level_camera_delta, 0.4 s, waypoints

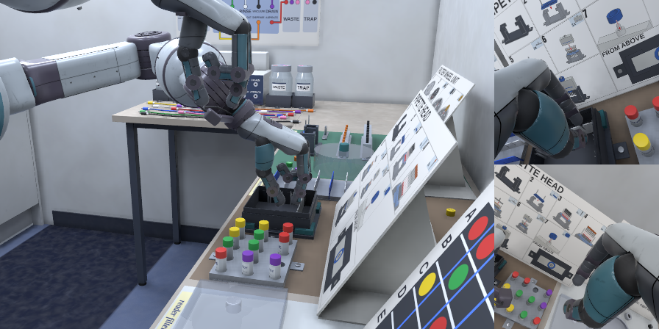R -44 113 700, 0 100 0, 97 0 -25, 12, tips 22 35 153, 23 81 155, 8 54 93. L 79 335 865, 13 99 -1, -99 13 1, 1, tips 21 -43 153, 24 -74 155, 9 -54 92. Camera 407, 0 30 95, 100 0 0

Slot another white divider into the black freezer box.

R500500500500500500499t500500500i500500500m500501500 L500508500500500500499t500500501i500500500m500500499
